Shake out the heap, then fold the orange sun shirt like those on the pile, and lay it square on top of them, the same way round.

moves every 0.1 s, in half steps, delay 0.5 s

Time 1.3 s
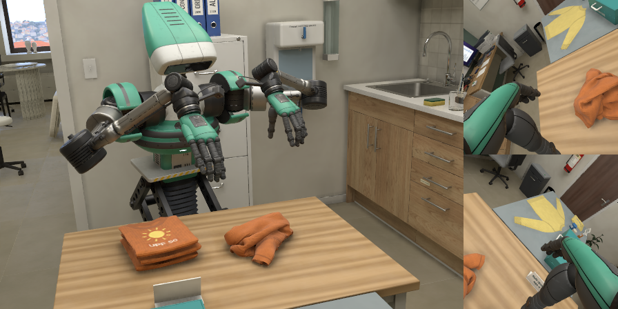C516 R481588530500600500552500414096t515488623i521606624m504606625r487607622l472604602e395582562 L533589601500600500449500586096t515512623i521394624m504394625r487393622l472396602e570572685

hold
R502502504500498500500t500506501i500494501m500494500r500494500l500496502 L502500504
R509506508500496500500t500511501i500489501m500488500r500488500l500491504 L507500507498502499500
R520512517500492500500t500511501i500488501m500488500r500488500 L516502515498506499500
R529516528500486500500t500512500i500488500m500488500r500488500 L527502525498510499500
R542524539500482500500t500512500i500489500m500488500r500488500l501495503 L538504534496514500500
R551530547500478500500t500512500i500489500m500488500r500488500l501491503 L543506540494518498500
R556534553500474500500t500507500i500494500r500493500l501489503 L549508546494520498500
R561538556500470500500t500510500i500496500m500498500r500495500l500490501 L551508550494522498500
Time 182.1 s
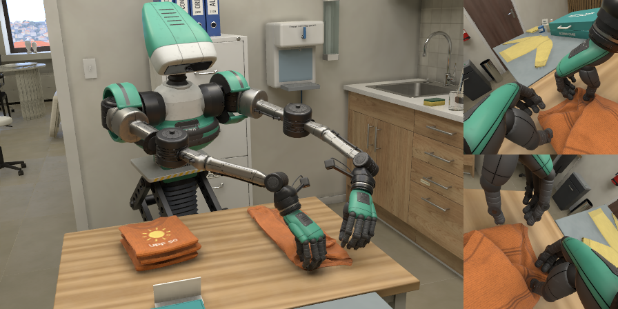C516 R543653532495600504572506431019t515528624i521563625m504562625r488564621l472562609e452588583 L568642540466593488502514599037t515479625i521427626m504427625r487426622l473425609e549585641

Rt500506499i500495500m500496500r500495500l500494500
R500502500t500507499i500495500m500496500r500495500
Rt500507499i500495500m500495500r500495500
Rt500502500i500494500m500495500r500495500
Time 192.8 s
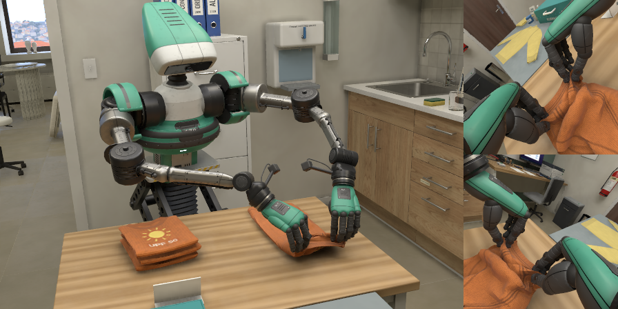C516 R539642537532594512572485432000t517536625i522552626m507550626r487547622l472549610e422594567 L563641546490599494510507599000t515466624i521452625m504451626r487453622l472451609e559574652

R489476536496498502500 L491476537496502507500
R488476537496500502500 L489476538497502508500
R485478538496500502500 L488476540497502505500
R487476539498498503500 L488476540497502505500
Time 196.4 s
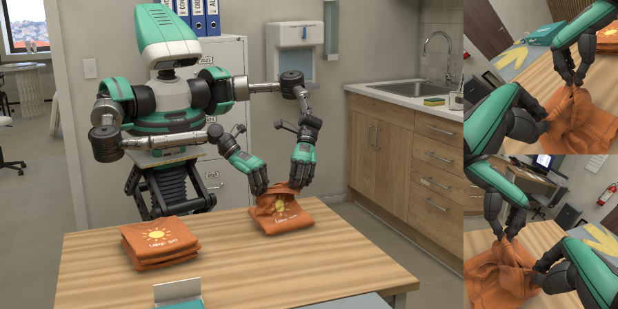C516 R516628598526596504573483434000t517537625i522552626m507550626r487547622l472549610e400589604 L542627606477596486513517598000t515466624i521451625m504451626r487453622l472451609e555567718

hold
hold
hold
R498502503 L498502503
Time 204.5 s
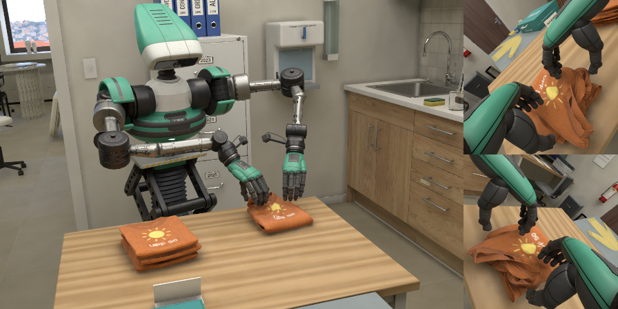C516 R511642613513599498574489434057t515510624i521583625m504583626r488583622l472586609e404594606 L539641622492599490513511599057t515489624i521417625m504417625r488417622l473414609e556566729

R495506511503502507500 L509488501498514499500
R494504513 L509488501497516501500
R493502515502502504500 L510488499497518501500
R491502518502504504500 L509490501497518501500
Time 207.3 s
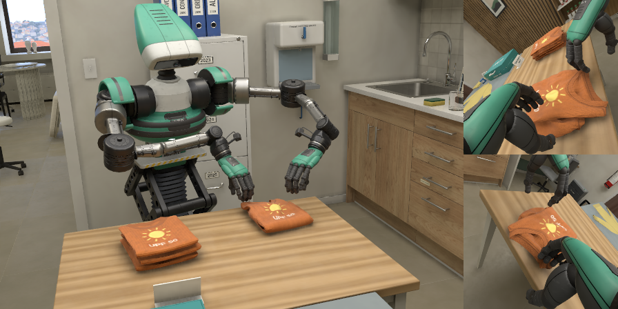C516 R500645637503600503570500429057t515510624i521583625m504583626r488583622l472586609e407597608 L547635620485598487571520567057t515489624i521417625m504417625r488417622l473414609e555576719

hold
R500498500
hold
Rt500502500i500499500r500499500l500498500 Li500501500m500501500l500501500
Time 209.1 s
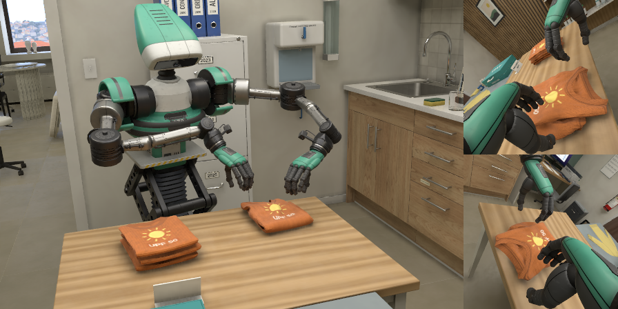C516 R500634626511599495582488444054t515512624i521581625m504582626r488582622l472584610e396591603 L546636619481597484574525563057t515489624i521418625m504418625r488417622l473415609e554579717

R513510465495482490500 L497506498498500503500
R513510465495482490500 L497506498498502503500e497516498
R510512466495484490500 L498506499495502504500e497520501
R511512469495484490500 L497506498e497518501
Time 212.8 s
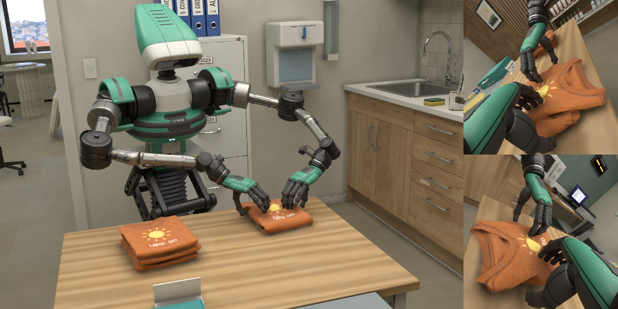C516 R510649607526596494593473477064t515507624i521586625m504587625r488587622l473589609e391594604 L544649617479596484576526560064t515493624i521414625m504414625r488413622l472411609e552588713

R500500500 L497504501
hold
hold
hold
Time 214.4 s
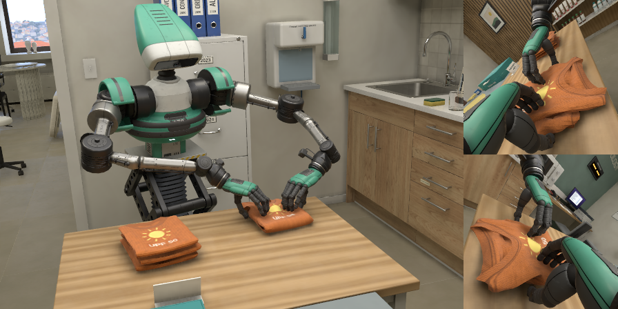C516 R511651606531595492592468477047t515516624i521577625m504579625r488579622l473580609e391597605 L543650616475595481574531559049t515486624i521422625m504422625r488421622l473419609e551590713

R504502498499500494500t500504500i500496500m500495500r500494500l500495500 L497502498497500505500t500496500i500505500m500505500r500505500l500504500
R506502499498500492500t500504500i500496500m500495500r500494500l500495500 L495504497497500505500t500496500i500505500m500505500r500505500l500504500
R506502499t500504500i500495500m500495500r500494500l500495500 L497504498495500504500t500496500i500505500m500505500r500505500l500505500
R503504499499500494500t500504500i500495500m500495500r500494500l500495500 L497504498495500504500t500496500i500506500m500505500r500505500l500505500e493518503
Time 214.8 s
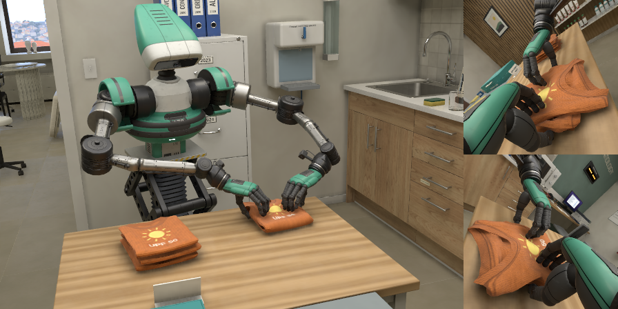C516 R512651606534594491591465477038t515519624i521572625m504573625r488573622l473574609e390599605 L542650615472594478573535558039t515481624i521428625m504428625r488427622l472423609e551591713

R504502498499500494500t500504500i500495500m500495500r500494500l500495500 L497504498497500505500t500496500i500506500m500506500r500505500l500505500e492522502
R503502499499500494500t500504500i500495500m500495500r500494500l500495500 L495504497496500507500t500496500i500506500m500506500r500505500l500505500
R504502500499500494500t500505500i500495500m500494500r500494500l500495500e495524511 L495506497497500505500t500496500i500506499m500506499r500505500l500505500
R504502500499500494500t500505500i500494500m500494500r500494500l500495500e494528513 L497506498497500505500t500497500i500507499m500506499r500506500l500506500
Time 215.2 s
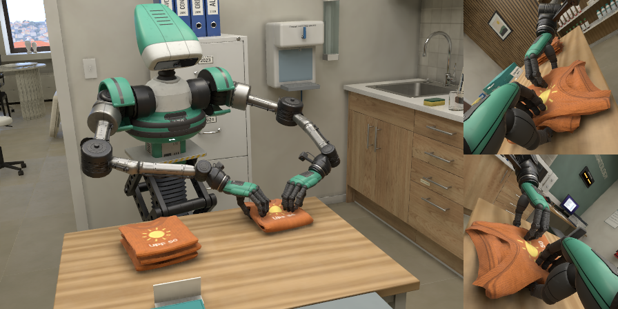C516 R513651606538592491589461478028t515524624i521567625m504567625r488565622l472568609e390601607 L541650614469592476572539557028t515477624i521433626m504434626r488433622l472429609e551593712

R503504499499500494500t500505500i500494500m500494500r500494499l500495500e496526514 L497506498498500503500t499496501i500506500m500506500r500506500l500506500
Rt500505500i500494500m500494500r500494499l500495500 Lt499496500i500505500m500505500r500506500l500506500
R501502498t500506500i500493499m500494499r500494500l500495500 L498504499499500502500t499496500i500506500m500506500r500506499l500506500
Rt500507500i500492499m500493499r500495500l500494500 Lt500494500i500507499m500507499r500506499l500506500
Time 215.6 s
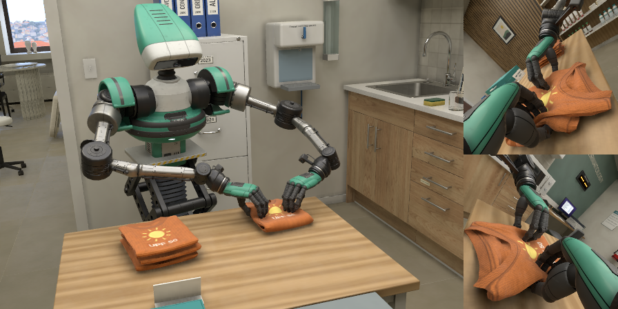C516 R514651606542590490588457478018t515528624i521562626m504561626r488558622l472562609e389604608 L541650614466590473571543556017t516472624i521440626m504440626r488439622l472435609e549596712

Rt500508500i500492499m500493499r500496500l500494500 Lt500494500i500508499m500507499r500506499l500506500
Rt500504499i499492498m500493499l501495500 Lt500497499i500507498m500503498r500506500l501506500
Rt501513496i499492497m500495497 Lt501483495i499512496m500507497l501505500
Rt502527490i498485494m500491495 Lt503471489i498518493m501511495
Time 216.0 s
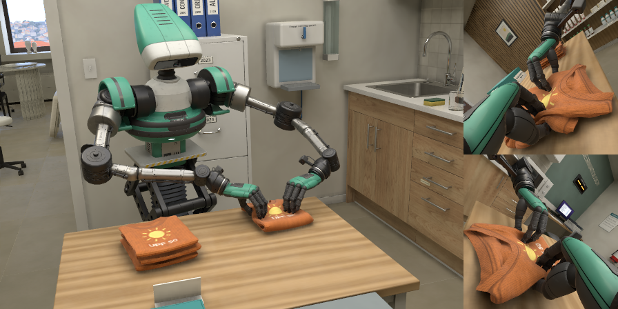C516 R515652606544589489586455479010t515531625i521557626m504555626r487551622l472556609e388607610 L540650613464589472570545555010t515469625i521444626m504444626r488446622l472442610e549597712

Rt504538483i498479491m501488493 Lt504462483i497522490m501513494
Rt505539482i497477490
Lt504464483i498522490m501512494
Lt504464483
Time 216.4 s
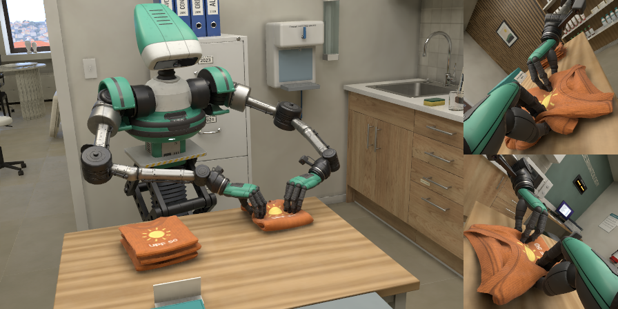C516 R515651606544589489586454479006t515531626i521553626m504552627r487549622l473550610e388607610 L540650613464589472570546555007t515468625i521447626m504447626r487451623l472450610e549597712

Rm501487493 Lm501513494
hold
Li497523489
hold
hold
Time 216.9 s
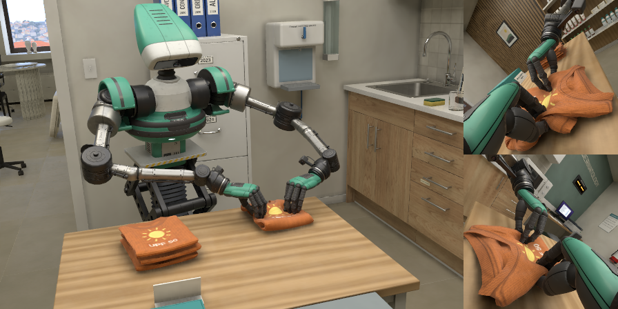C516 R515651605545589489586454479003t515536625i523554627m504553627r487549622l473549609e388607610 L540650613464589471570546555003t516465625i522447626m504448627r487451623l473451610e549597712

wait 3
R500502500 L503502502
R498498499 L503498502
R498492499 L503492502
R498486499 L502486501
R498480499 L502478501
R497476501 L502474501
R497472501 L503472499
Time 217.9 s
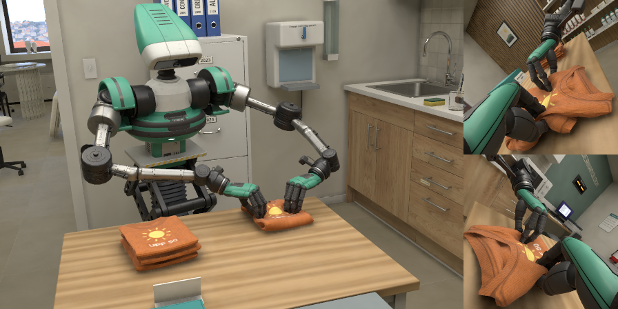C516 R515651606545589489586454479003t515536625i523554627m503553627r487549622l473549609e388607610 L540650613464589471570546555003t516465625i522447626m503448627r487451623l473451610e549597712

R498470499 L503470499
R498470499 L502470501
R498472499 L502472501
R497476501 L502476501
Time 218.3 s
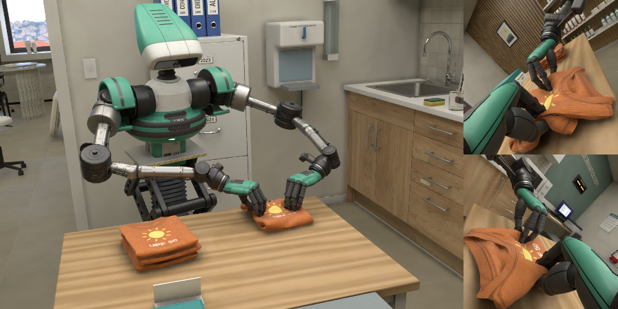C516 R515647605544589489586455479002t515536625i523554627m503553627r487549622l473549609e388605608 L540646614464589472570546555002t516465625i522447626m503449627r487451623l473451610e550595714

R498480499 L502480501t504464482
R498484499 L502486501
R500490500 L502490501t504464483
R499494502
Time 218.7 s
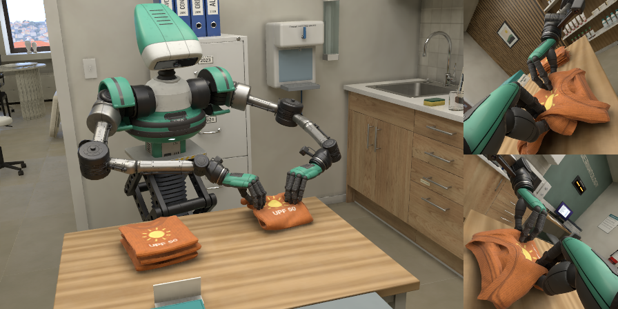C516 R514642605544589489587455479002t515536625i523554627m503553627r487549622l473549609e387602607 L540641614464589472570546555002t516465625i522448626m503449627r487451623l473451610e551593715

L500496500
R498498499
hold
hold
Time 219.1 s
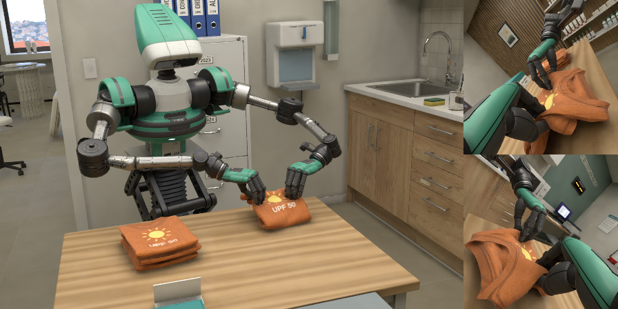C516 R514639605544589489586455479002t515536625i523554627m503553627r487549622l473549609e387600606 L541638614464589472570546555002t516465625i522447626m503449627r487451623l473451610e551592715

hold
hold
hold
hold
hold
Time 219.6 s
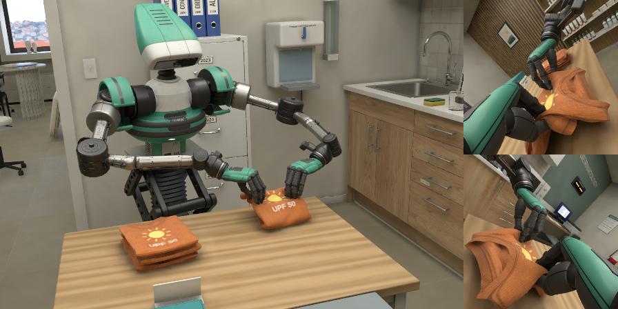C516 R514638605544589489586455479002t515536625i523554627m503553627r487549622l473549609e387600606 L541637614464589472570546555002t516465625i522447626m503449627r487451623l473451610e551592715

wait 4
R498494499 L501494498
R499488497 L502488497
R500480493 L504478493
R502472489 L504472491
R501464487 L503464488
R503458485 L503460488
R503456485 L504456486
R503454485 L504456483
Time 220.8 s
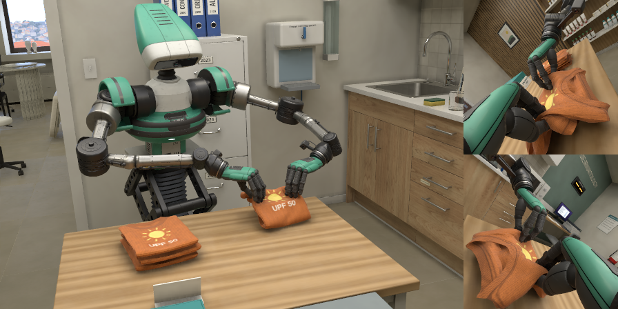C516 R514636605544589489586455479002t515536625i523554627m503553627r487549622l473549609e387599606 L541635613464589472570546555002t516465625i522447626m503448627r487451623l473451610e551591715

R503454485 L504454483
R503456485 L504456486e501478487
R501462487 L503460488
R500466488 L503468488
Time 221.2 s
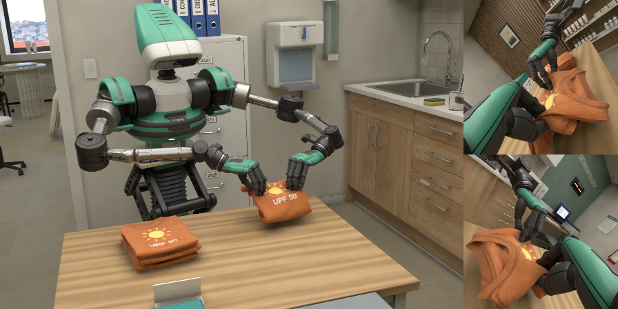C516 R515629602544589489587455479002t515536625i523554627m503553627r487549622l473549609e388593604 L541627610464589472570546555002t516465625i522447626m503448627r487451623l473451610e551589713

R500474493 L503476492
R500484496 L503484495
R499492497 L501492498
hold
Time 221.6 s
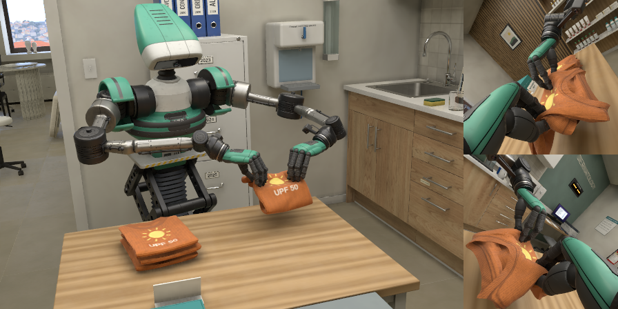C516 R516620599544589489587455479002t515536625i523554627m503553627r487549622l473549609e388588602 L542619607464589472570546555002t516465625i522447626m503448627r487451623l473451610e552585709

hold
hold
B500498500
B499493500
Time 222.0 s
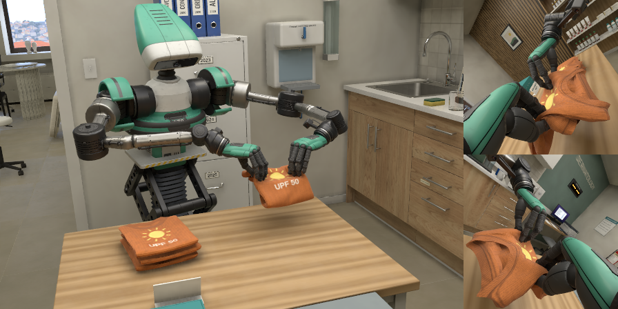C516 R516616598544589489587455479002t515536625i523554627m503553627r487549622l473549609e388586602 L542615606464589472570546555002t516465625i522447626m503448627r487451623l473451610e551584708

B497484500
R496498500 B496475500
B495466501
B494459501
L498498499501498498500 B493453501
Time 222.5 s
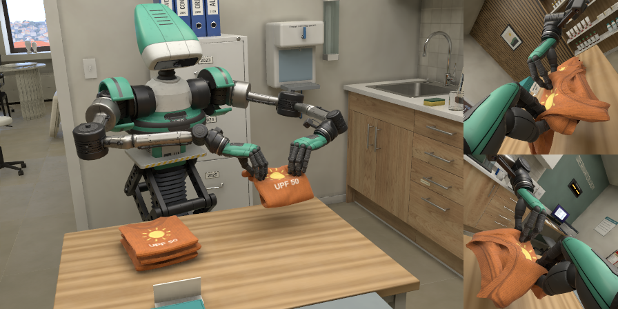C516 R516616597544589489587455479002t515536625i523554627m503553627r487549622l473549609e388586602 L542615606464589472570546555002t516465625i522447626m503448627r487451623l473451610e551584708

B492447500
B491442501
B491439501
B491437501
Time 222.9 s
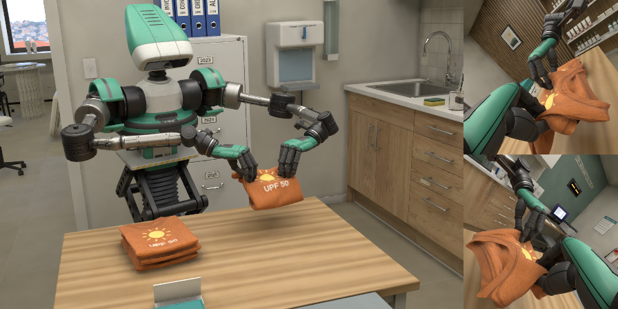C516 R504616593544589489587455479002t515536625i523554627m503553627r487549622l473549609e376586596 L530615601464589472570546555002t516465625i522447626m503448627r487451623l473451610e538584703

B490435500
B490435501
B490437501
B491440501
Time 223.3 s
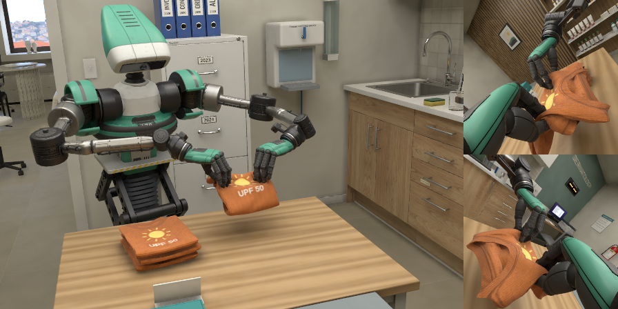C516 R482616584544589490587455479002t515536625i523554627m503553627r487549622l473549609e355586587 L509615592464589472569545556002t516465625i522447626m503448627r487451623l473451610e517584695

B491444500
B493448501
B493454501
B494461501
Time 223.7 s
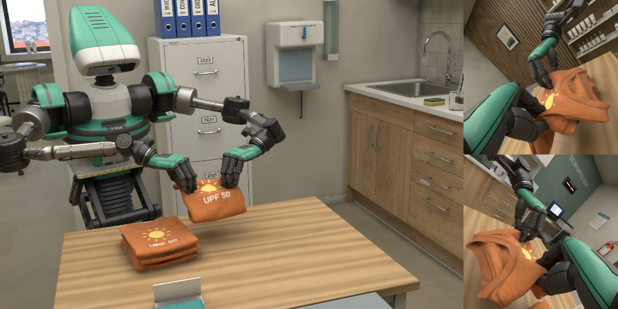C516 R461616575544589490587455479002t515536625i523554627m503553627r487549622l473549609e336586580 L487615583465589472569545556002t516465625i522447626m503448627r487451623l473451610e499584687

B495469500
B497477500
B498486500
hold
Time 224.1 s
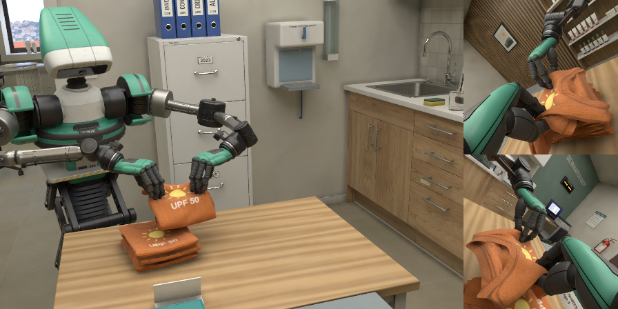C516 R438616565544589490587455479002t515536625i523554627m503553627r487549622l473549609e311586569 L464615574465589472569545556002t516465625i522447626m503448627r487451623l473451610e473584677

hold
hold
hold
hold
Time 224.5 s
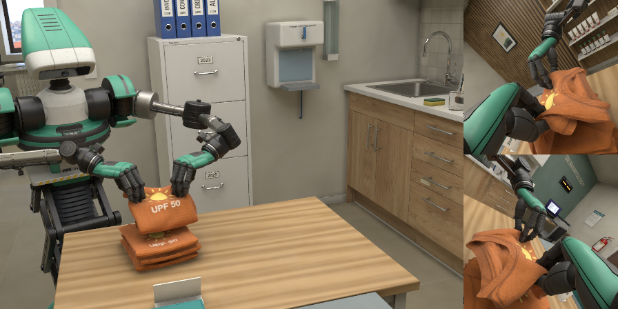C516 R428616561544589490587454479002t515536625i523554627m503553627r487549622l473549609e301586565 L455615570465589472569545556002t516465625i522447626m503448627r487451623l473451610e463584673

hold
hold
hold
R500500496 L500500496
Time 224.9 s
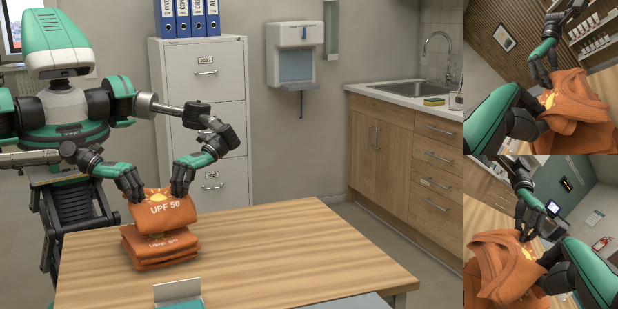C516 R429616562544589490587455479002t515536625i523554627m503553627r487549622l473549609e301586565 L455615570465589471569546556002t516465625i522447626m503448627r487451623l473451610e463584673

R500500488 L500500488
R500500478500498500500 L501500479500498500500
R502500471 L500502474
R502502463500498500500 L503502469500496500500
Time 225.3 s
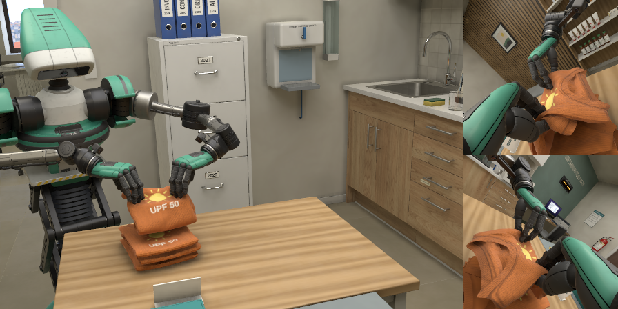C516 R428616562544589490587455479002t515536625i523554627m503553627r487549622l473549609e301586565 L455615570465589471569545556002t516465625i522447626m503448627r487451623l473451610e463584673

R502502463500496500500 L503502466
R502504463 L503504466
R501502465 L501506469501498498500
R500504474 L501506477501496498500
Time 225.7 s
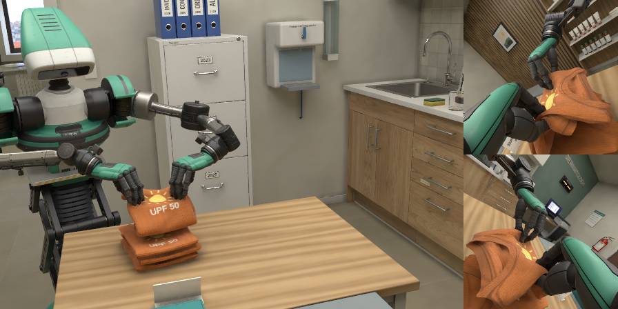C516 R429617559544589490587455480002t515536625i523554627m503553627r487549622l473549609e301585564 L455615567465589471569546557002t516465625i522447626m503448627r487451623l473451610e462584670

R499504483500498500500 L501504487
R500506493 L502506494
R499508497 L501508498
R499512502 L500514500
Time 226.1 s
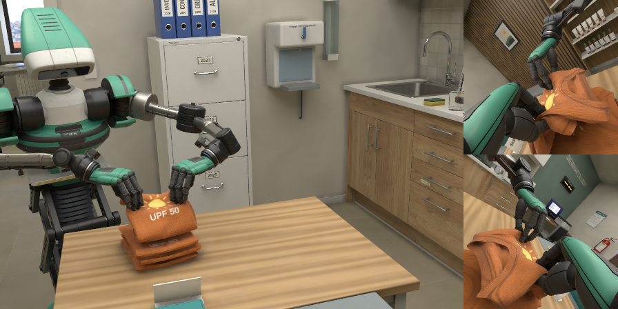C516 R430618550544589491587455482002t515536625i523554627m503553627r487549622l473549609e302582564 L456617560465589471568546558002t516465625i522447626m503448627r487451623l473451610e458584661

R499514502 L501514503
R499516502 L501516503
R498516503 L501514503
R497516505 L498516506
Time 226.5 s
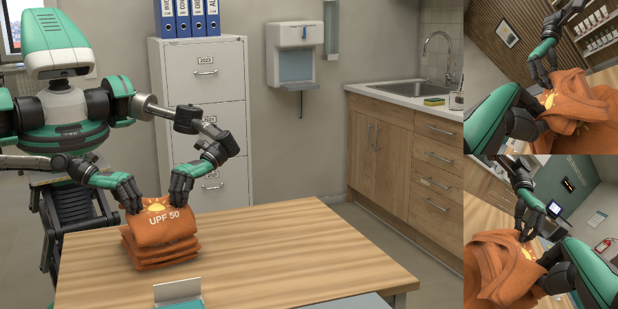C516 R430619548544589492588455483002t515536625i523554627m503553627r487549622l473549609e303581564 L456618557466589471567545559002t516465625i522447626m503448627r487451623l473451610e457584659

R496516507 L496516509
R492516512 L494516513
R492516516 L493514515
R490516515 L494514517
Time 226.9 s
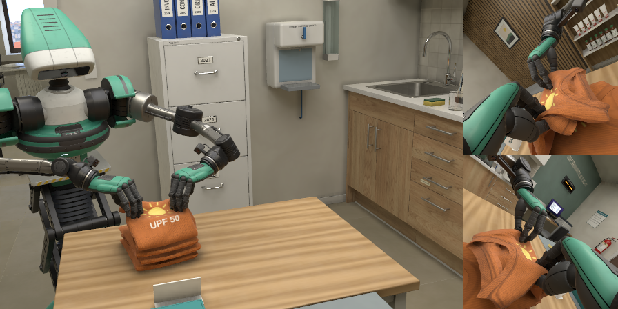C516 R430623548544589492588455483002t515536625i523554627m503553627r487549622l473549609e303583564 L456621558466589471567545559002t516465625i522447626m503448627r487451623l473451610e456586659

R491514513 L492516516e509504523
R491516513 L493516515e507502519
R494516513 L494516513e506504516
R494516513 L495514511e505506515
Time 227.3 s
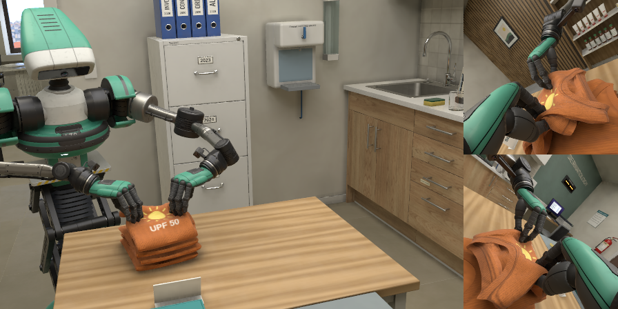C516 R429626551544589492588455482002t515536625i523554627m503553627r487549622l473549609e302586565 L455625560466589471567545559002t516465625i522447626m503448627r487451623l473451610e458588662

R493516510 L495516511e504508512
R495512508 L496512509e502506508
R496514507 L498514506e500506504
R498512503 L501512503e499506502
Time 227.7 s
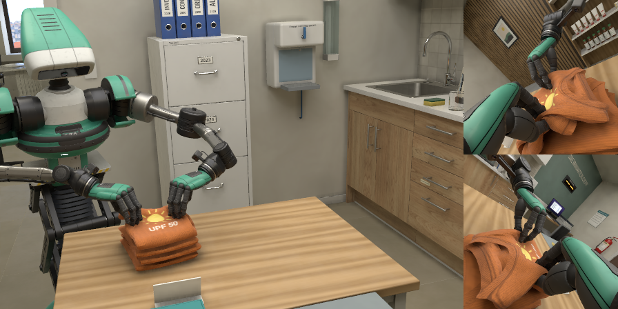C516 R427629553544589492587455482002t515536625i523554627m503553627r487549622l473549609e300589565 L453628563466589471567545559002t516465625i522447626m503448627r487451623l473451610e459589666

R500514500 L499514502e498506499
R501512498 L500512500e498504499
R500510500 L500512500
R498510499 L500510500
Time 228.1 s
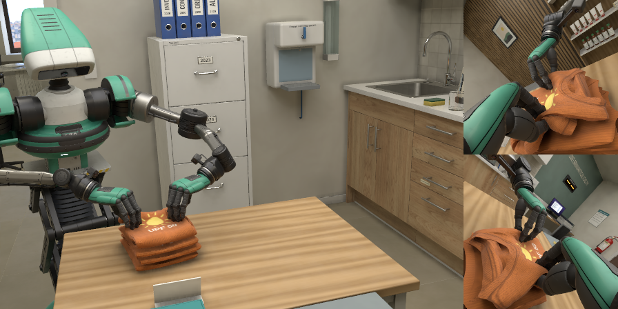C516 R426632555544589492588455482002t515536625i523554627m503553627r487549622l473549609e300591566 L453631564466589471567545559002t516465625i522447626m503448627r487451623l473451610e460590667

L501508498
R500506500 L501506498500500500500
R500506500
hold
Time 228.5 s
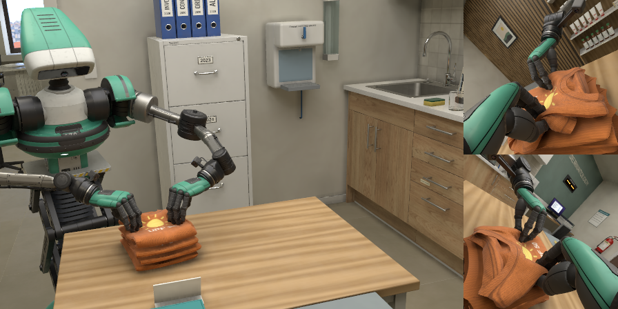C516 R426635555544589492587455482002t515536625i523554627m503553627r487549622l473549609e300592566 L452633564466589471567545559002t516465625i522447626m503449627r487451623l473451610e459591667

hold
hold
hold
hold
hold
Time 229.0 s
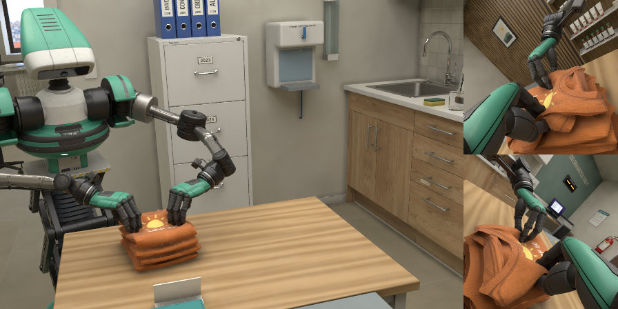C516 R426635555545589491587455483002t515536625i523554627m503553627r487549622l473549609e300593566 L452634564466589470567546558002t516465625i522447626m503449627r487451623l473451610e459592667

R500502500t504532485i497482492m501491495r500502500l498503501 L502502501t503469487i498519492m501509495r500498500l498497501
R498498499501500503500t502509496i498501499m501508499r499514501l496516503 L502498501501500498500t501490496i500496500m500491499r499486501l496484503
R496496500t501482500i499523500m501523500r498530501l498530502 L504496500502500497500t500517500i501474501m500470501r498470500l498469501
R494494501501500506500t501470500i500528499m501526499r499531500l501529500 L506494502505500496500t500528500i501470499m501470499r500471499l501468499
R494494501501500506500t500466500i499525498m501520499r501519498l503522497 L505492503505500496500t500532500i500475498m501476498r501481499
R494494501501500506500t500482499i500515498m500514499r502509498 L502494504503500495500t499519500i499486498r502490499l502489498
R494496501501500506500t500495499i500506499r502505499l501507498 L504498505503500495500t500511499i500495499m500496499r501494499l501495499
R496496502501500506500i500502500m500504500l501503499 L504500505t499507499
R496496502501500506500t500502500r500503500 L505496503504500498500t500499500
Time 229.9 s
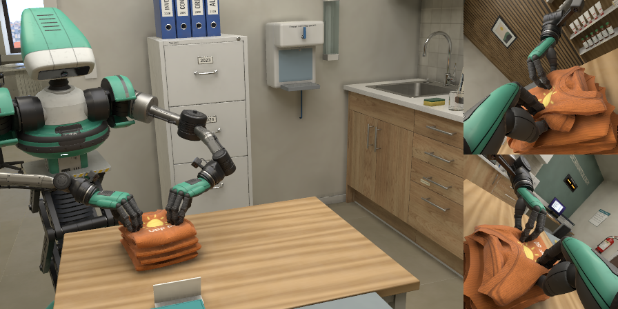C516 R426635555543590492588456482021t515531624i521566627m504567627r486569624l469571613e299592566 L453634565467590471568544559023t516470624i521433628m503431627r486431623l469429612e460591667

R494498501501500506500i500499500 L502496504505500496500t500497500r500499500l500499499
R493496500 L502496504503500495500l501500500
R492498502501500506500 L504498505503500495500t500498500
R493498503501500506500 L505498503
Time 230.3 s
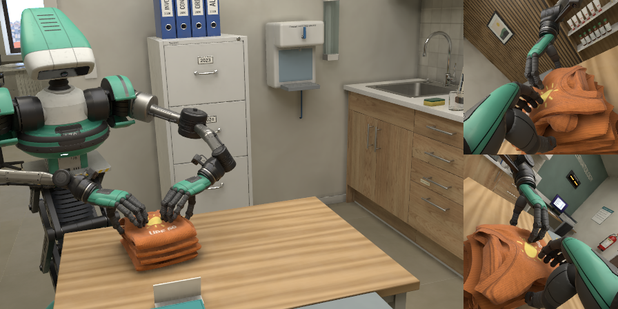C516 R424634555540592492590460482064t515506624i521586625m504585626r488584622l472587609e299589565 L454633566470592474569540560066t515495624i521414625m504414625r487416622l472412610e460590668

R496498502501500506500 L505496503502500497500l500500499
R494498501500500504500 L504498505503500495500l500501500
R494496501500500504500 L504498505505500496500
R492498502501500506500 L504498505505500496500l499500500
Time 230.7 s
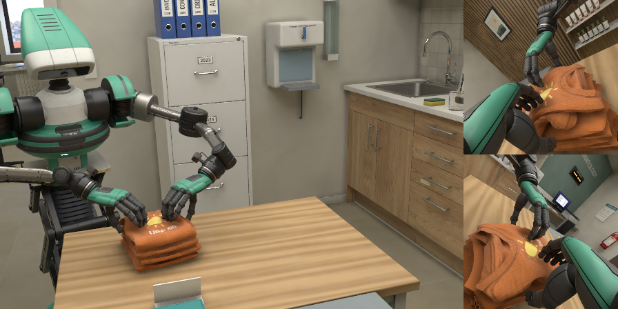C516 R423634555537593493591463482063t515508624i521585625m504586626r487586622l473588609e299588565 L455633566472593476570537561064t515493624i521414625m504414625r487414622l472411609e461588668

R494498501501500506500 L504498505l500500499
R494500501501500506500 L504498505502500497500
R496498502502500504500 L504500505503500495500l500500499
R496498502501500503500 Ll498494498
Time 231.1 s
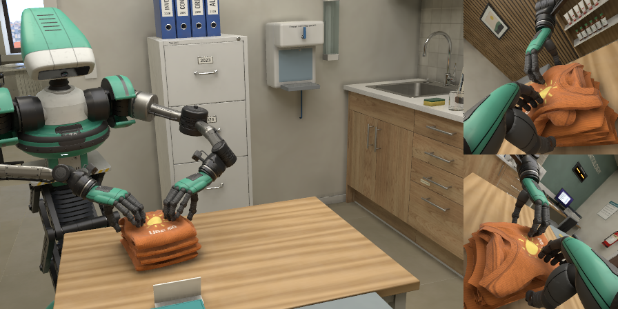C516 R422633556533594493592466482062t515508624i521585625m504586626r487586622l473588609e299586565 L456632567475594478571533562063t515492624i521414625m504414625r487414622l473415610e461587668

R497498501 L500498500l498493498
R498496499 L500494500
R498492499 L500492500
R498488499 L502486501
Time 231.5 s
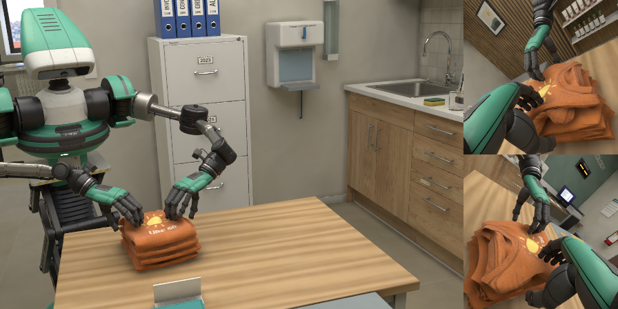C516 R421633556530595494594470481062t515508624i521585625m504586626r487586622l473588609e299585564 L457632568477595480572530563063t515492624i521414625m504414625r487414622l474419611e461586669

R497482501 L503482502l500500499
R496478500 L503478502
R496476500 L505478503
R493474496500504500500 L508476503l499493498
